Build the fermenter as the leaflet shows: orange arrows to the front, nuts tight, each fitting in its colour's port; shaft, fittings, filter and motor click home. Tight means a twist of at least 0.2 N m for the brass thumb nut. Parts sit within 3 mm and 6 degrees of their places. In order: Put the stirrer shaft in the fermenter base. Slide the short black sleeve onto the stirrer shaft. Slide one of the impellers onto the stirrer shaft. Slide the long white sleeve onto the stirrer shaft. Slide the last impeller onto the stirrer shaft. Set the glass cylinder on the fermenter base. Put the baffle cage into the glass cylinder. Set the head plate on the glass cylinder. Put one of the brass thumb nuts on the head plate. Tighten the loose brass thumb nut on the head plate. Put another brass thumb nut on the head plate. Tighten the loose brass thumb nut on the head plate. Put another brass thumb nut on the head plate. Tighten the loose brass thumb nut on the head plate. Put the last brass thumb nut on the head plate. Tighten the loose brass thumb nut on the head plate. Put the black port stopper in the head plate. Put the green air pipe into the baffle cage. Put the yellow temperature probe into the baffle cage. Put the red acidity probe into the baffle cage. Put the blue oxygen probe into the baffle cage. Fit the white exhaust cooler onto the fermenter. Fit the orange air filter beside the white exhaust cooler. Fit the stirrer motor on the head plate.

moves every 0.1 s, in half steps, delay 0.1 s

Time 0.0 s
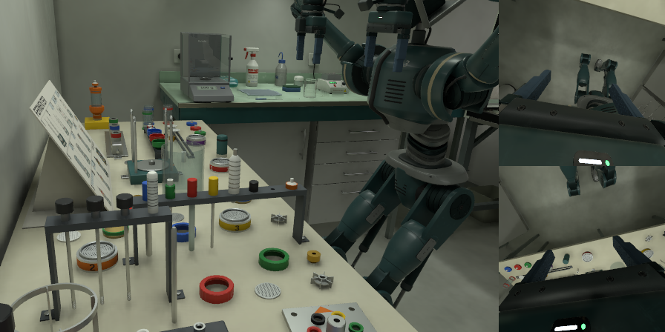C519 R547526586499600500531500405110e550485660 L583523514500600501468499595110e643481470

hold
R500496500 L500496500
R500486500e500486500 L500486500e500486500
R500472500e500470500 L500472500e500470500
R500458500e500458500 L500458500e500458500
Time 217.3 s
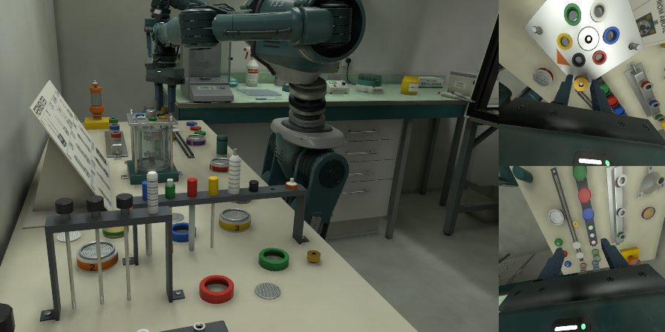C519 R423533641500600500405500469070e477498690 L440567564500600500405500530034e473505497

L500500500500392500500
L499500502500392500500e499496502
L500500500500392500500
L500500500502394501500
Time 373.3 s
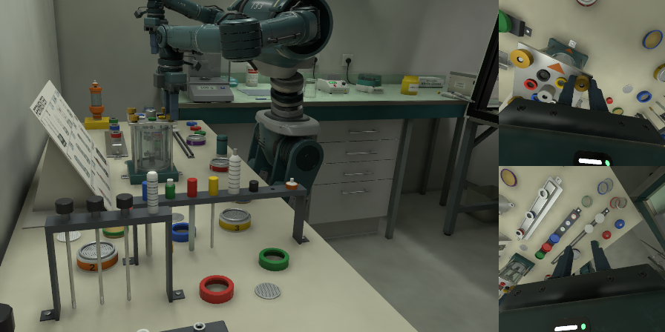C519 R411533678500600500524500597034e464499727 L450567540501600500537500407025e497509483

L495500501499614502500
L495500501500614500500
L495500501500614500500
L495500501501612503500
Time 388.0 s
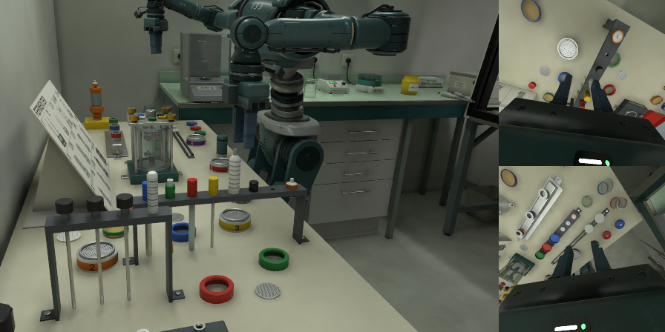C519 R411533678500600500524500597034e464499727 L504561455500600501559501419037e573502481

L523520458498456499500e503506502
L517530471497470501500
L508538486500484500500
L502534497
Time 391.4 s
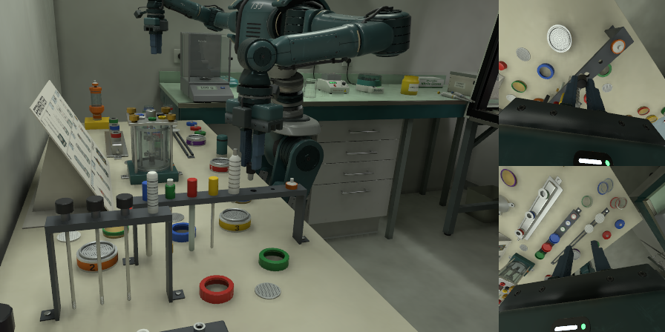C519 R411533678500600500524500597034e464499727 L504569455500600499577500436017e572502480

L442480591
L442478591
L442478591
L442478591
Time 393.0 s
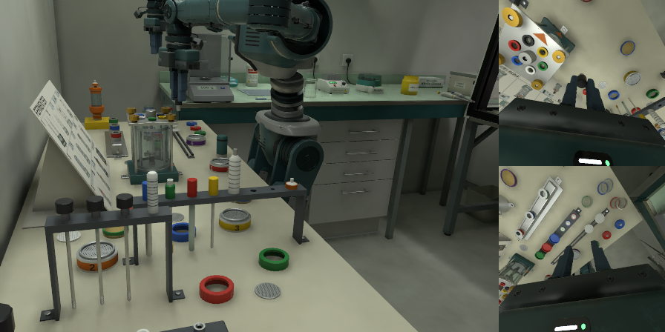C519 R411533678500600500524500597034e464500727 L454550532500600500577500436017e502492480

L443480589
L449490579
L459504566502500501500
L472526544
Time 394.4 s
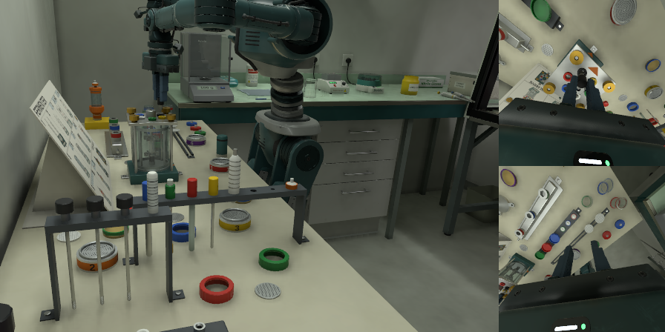C519 R411533678500600500524500597034e464499727 L439557555500600500577500436017e482495494

L502530501
L500522500
L500514500
hold
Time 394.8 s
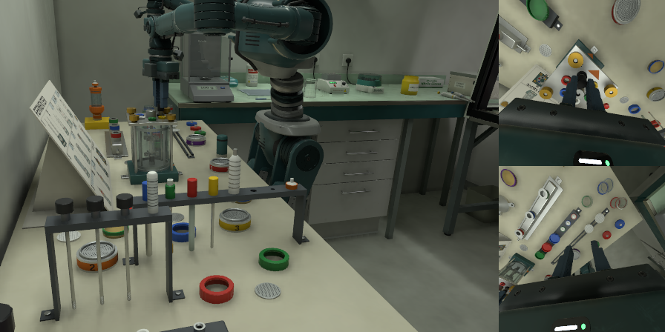C519 R411533678500600500524500597034e464499727 L439563555500600500577500436017e482497494

hold
hold
L500510500
L500522500
L502528501
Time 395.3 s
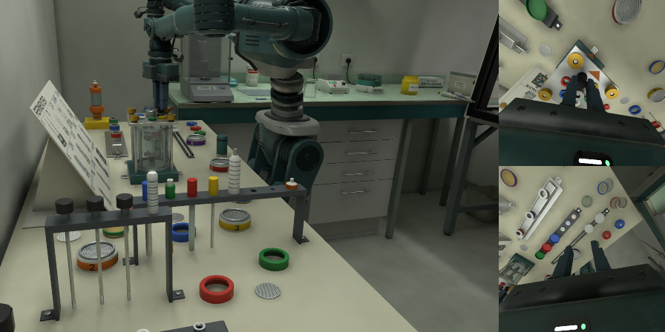C519 R411533678500600500524500597034e464499727 L439564554500600500577500436017e482498494

L502534501501500498500
L502534501
hold
hold
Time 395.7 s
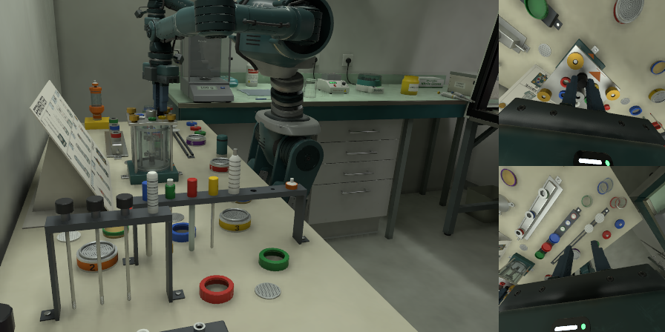C519 R412533678500600500523500597034e464499727 L439564554499600500577501436017e481498494

L503522502
L503512502
L503502502
L502496501
hold
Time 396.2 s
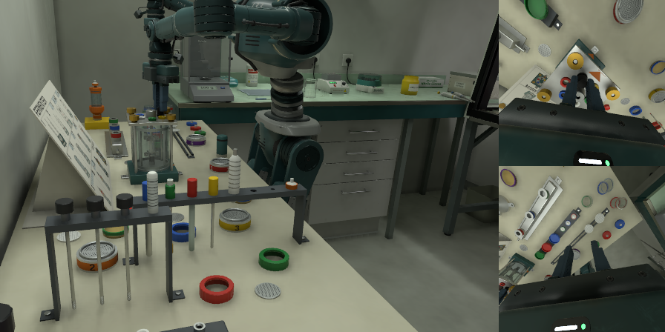C519 R411533678500600500524500597034e464500727 L439564554499600500577500436017e482498494

L502494501
hold
hold
L502496501500500500510
L502498501500500500507
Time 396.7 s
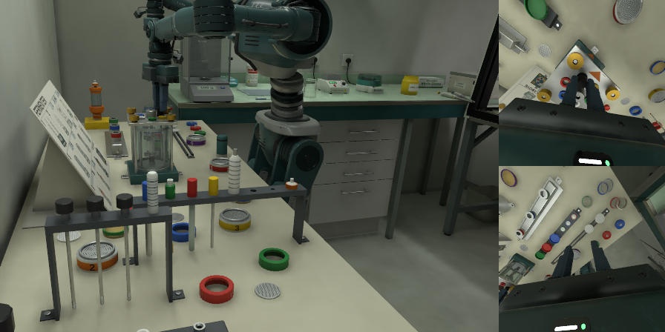C519 R411533678500600500524500597034e464499727 L439564554499600500577500436021e482498494

L502500501
hold
hold
hold
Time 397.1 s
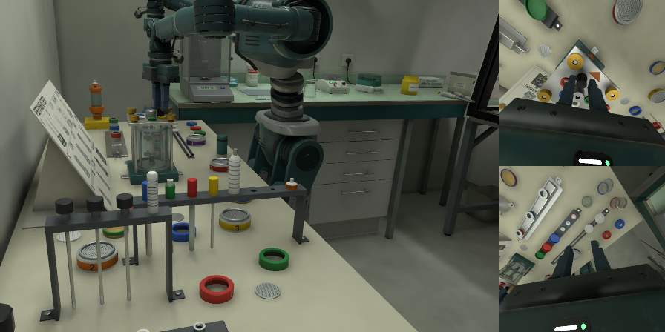C519 R411533678500600500524500597034e464499727 L439564555500600500577500436024e482498494

hold
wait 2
L501476498500500500512
L501454494500498500500
L506454474500486500500
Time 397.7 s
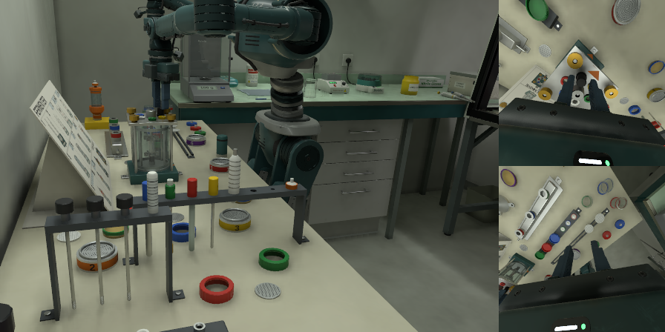C519 R411533678500600500524500597034e464499727 L439559554500600500577500436036e482496494

L511470449500474500500
L518488418498460499500
L525500399498450499500e572494447
L528508389500444500500e585496446
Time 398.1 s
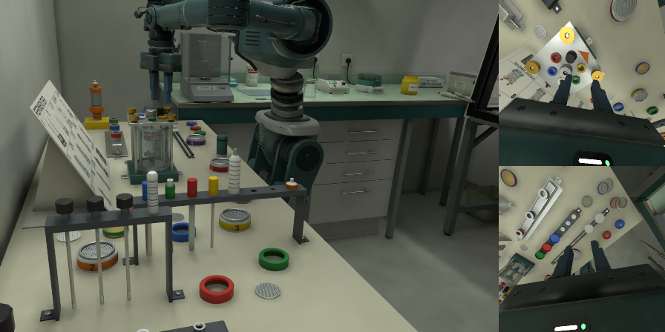C519 R411533678500600500524500597034e464499727 L443556539500600500591500459036e494494485

L528508389500444500500
L526508388500444500500
L526508388500444500500
L526506388498444499500
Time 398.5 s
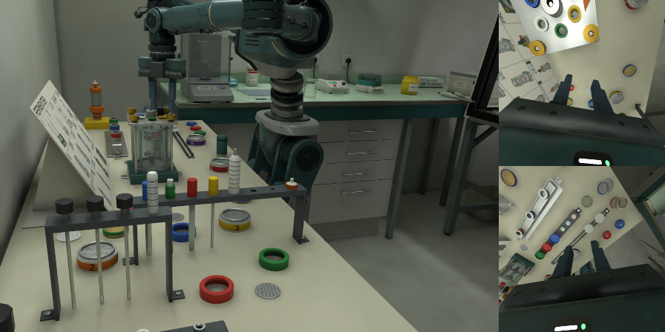C519 R411533678500600500524500597034e464499727 L449558515500600500600500500036e512496476

L526506388498446499500
L525508390500446500500
L525508390500444500500
L526506388498444499500
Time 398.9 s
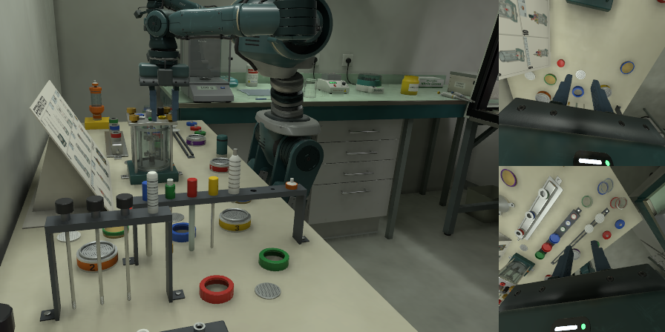C519 R411533678500600500524500597034e464499727 L455559491500600500592500539036e527498472

L526506388498446499500
L526508388500446500500e538498499
L525508390500444500500
L525506390497444501500
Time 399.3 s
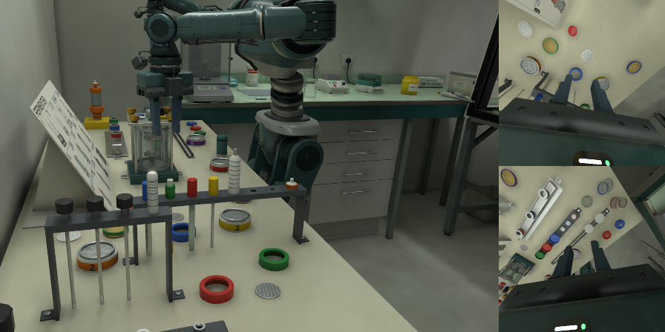C519 R411533678500600500524500597034e464499727 L461560468500600501569499573036e534498472

L527508391498444499500
L526508392498446499500
L524508396500450500500
L519506412499456502500
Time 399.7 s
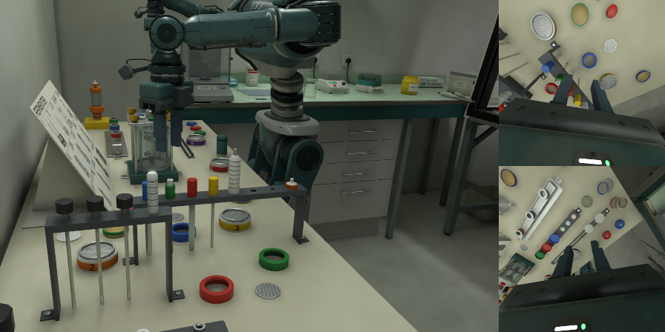C519 R411533678500600500524500597034e464499727 L467562445501600501535499594036e535499472

L514508432497466501500
L509512457498478499500
L504516477498488499500
L502512492
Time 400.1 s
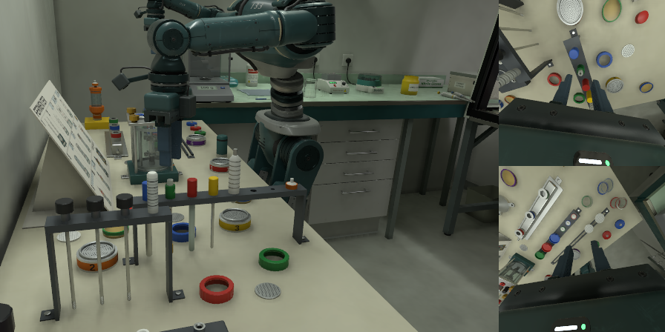C519 R411533678500600500524500597034e464499727 L469565434501600500517500599036e532500472

hold
L500500500
hold
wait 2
L496520502502500501500
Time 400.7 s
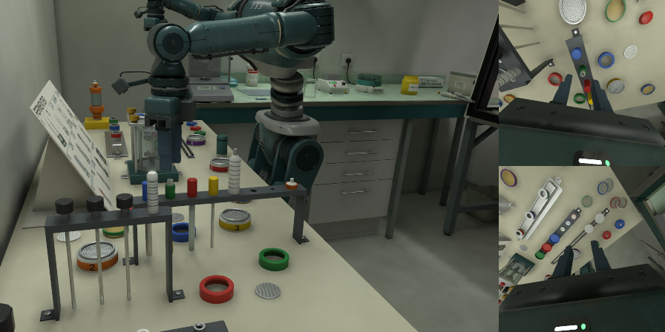C519 R411533678500600500524500597034e464499727 L469565434501600500517500599036e532500472

L495538504
L496546502502502501500
L499544502
L500538500
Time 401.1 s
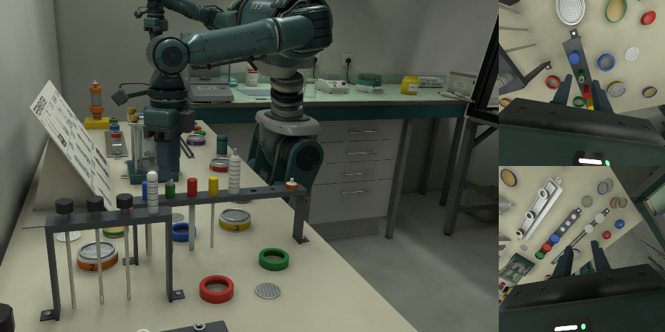C519 R411533678500600500524500597034e464499727 L469572434500600501517499598036e531503472

L499530502
L499516502
hold
hold
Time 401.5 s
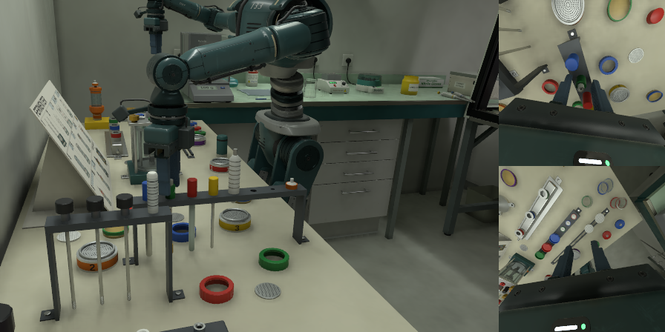C519 R411533678500600500524500597034e464499727 L468578434500600500518500598036e530504472

hold
hold
L500500500500500500464
hold
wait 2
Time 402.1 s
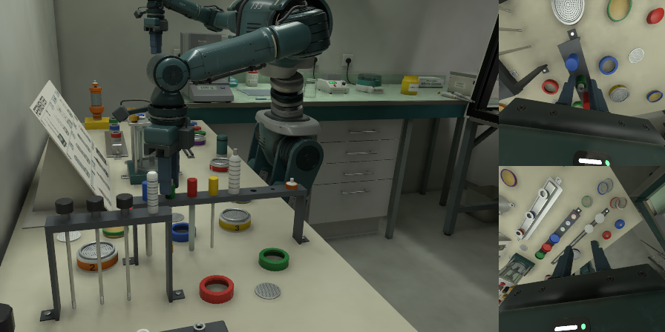C519 R411533678500600500524500597034e464499727 L468578434500600500518500598018e530504472

L500500500
hold
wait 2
L500480500
L500462500
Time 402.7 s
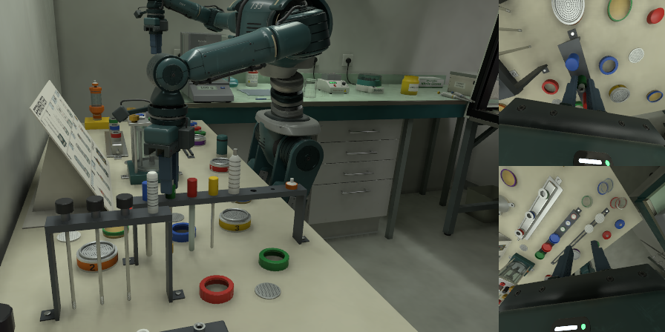C519 R411533678500600500524500597034e464499727 L468576434500600500518500598017e530504472

L501448498e508480498
L501446498e508480498
L501446498e506484501
L500450500e506486501
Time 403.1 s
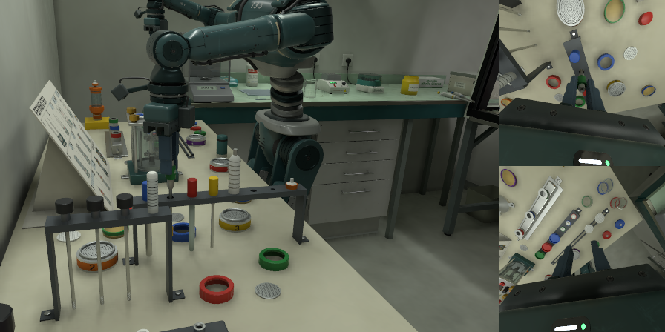C519 R411533678500600500524500597034e464499727 L469565434500600501518499598017e532500472

L498458499
L500470500
L500484500
hold
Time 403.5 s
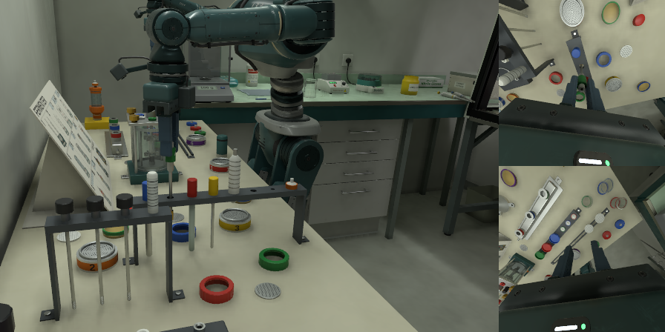C519 R411533678500600500524500597034e464499727 L469559434500600501518499598017e533498472

hold
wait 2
L499494502499498502500
L499488502497498501500
L499484502
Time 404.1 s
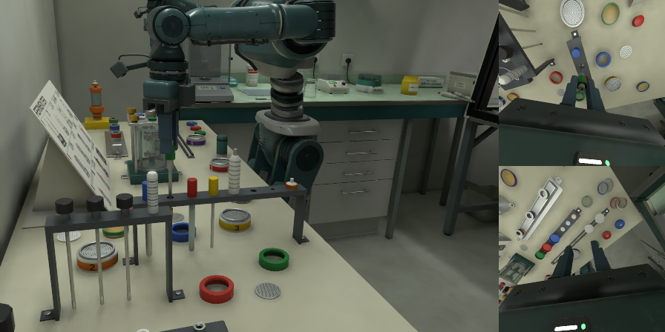C519 R411533678500600500524500597034e464499727 L468558434500600500517500599017e533498472

L499482502
L500482500
L501484498
L501490498
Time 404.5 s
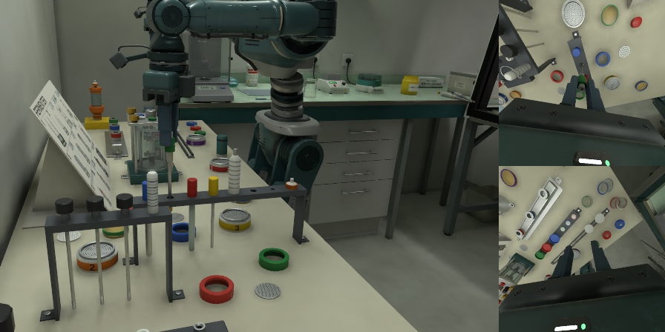C519 R411533678500600500524500597034e464499727 L468554435500600500517500599017e533497472

hold
hold
hold
L500474500
L499450502
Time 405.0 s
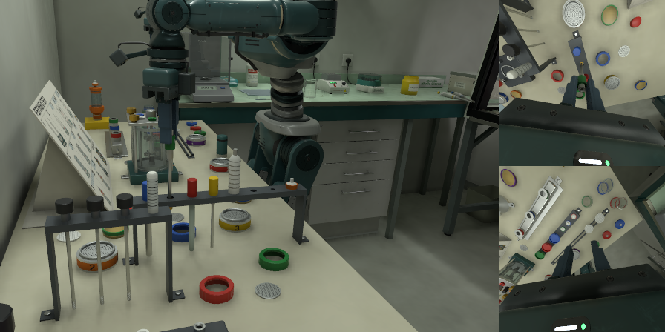C519 R411533678500600500524500597034e464499727 L468552434500600500517500599017e533497472

L497446505
L496460514500504500500
L488474544500516500500
L478480573500526500500
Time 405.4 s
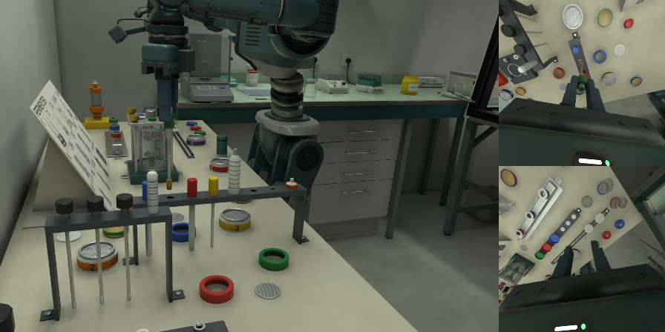C519 R411533678500600500524500597034e464499727 L467543439499600500522500598017e534495472

L471482597501534498500
L471482606501538498500
L469480609500538500500
L469480609500538500500e485484503
